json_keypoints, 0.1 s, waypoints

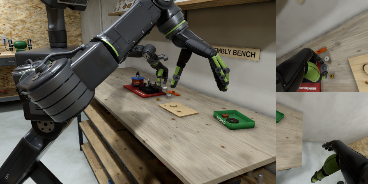R 500 -247 293, 0 0 -100, 100 0 0, 96, tips 15 -12 123, 21 106 124, 4 106 125, -13 107 122, -28 104 102. L 395 518 106, 0 0 -100, -60 -80 0, 15, tips 16 -25 124, 16 -64 126, 7 -45 63, -10 -43 56, -22 -41 51. Base. Camera 428 -825 435, -13 95 -27, 99 13 -1
{"right": {"points": [500.7, -246.9, 413.3, 442.5, -246.8, 293.4, 558.5, -246.9, 293.1], "thumb": [15.0, -12.1, 123.1], "index": [21.1, 105.7, 124.2], "middle": [4.0, 106.3, 125.3], "ring": [-12.5, 106.7, 121.6], "little": [-28.1, 104.4, 102.2]}, "left": {"points": [394.8, 517.9, 226.2, 384.5, 503.9, 106.2, 405.4, 531.7, 106.2], "thumb": [15.8, -24.7, 124.0], "index": [15.5, -63.7, 125.9], "middle": [6.7, -45.3, 62.5], "ring": [-10.0, -43.4, 55.7], "little": [-21.8, -41.5, 51.1]}, "base": [0.0, 0.0, 0.000]}

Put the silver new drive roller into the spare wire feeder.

{"right": {"points": [500.8, -247.8, 413.1, 442.6, -247.7, 293.2, 558.6, -247.7, 293.0], "thumb": [14.9, -12.0, 123.1]}, "left": {"points": [371.6, 559.2, 232.2, 366.8, 549.8, 112.2, 376.4, 568.3, 112.2], "thumb": [16.9, -36.0, 121.6], "index": [17.2, -52.3, 122.0], "middle": [6.6, -44.5, 63.3], "ring": [-10.2, -43.7, 55.5], "little": [-21.1, -40.6, 51.8]}, "base": [-0.2, 0.1, 0.000]}
